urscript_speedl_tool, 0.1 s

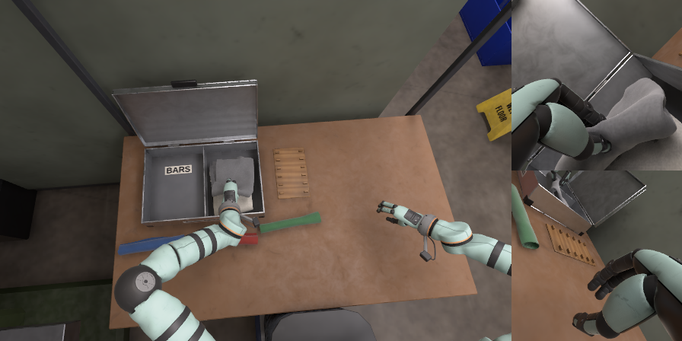R 417 929 192, -26 94 22, -71 -34 62, 28, tips 13 19 104, 18 60 105, 3 59 105. L -75 951 288, -5 91 41, 10 41 -90, 2, tips 6 -28 104, 18 -40 105, 4 -45 107. Base. Camera 1891, 0 94 35, 100 0 0

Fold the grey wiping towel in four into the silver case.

speedl(in_tool([0.000, 0.000, 0.000, 0.00, 0.00, 0.00]), a=5) # right
rq_move(166) # right
set_thumb([0.000, 0.000, 0.000]) # right
set_index([0.000, 0.000, 0.000]) # right
set_middle([0.000, 0.000, 0.000]) # right
speedl(in_tool([-0.001, 0.039, 0.041, 0.04, -0.01, 0.09]), a=5) # left
rq_move(255) # left
set_thumb([0.000, 0.000, 0.000]) # left
set_index([0.000, 0.000, 0.000]) # left
set_middle([0.000, 0.000, 0.000]) # left
set_base([0.000, 0.000, 0.00])
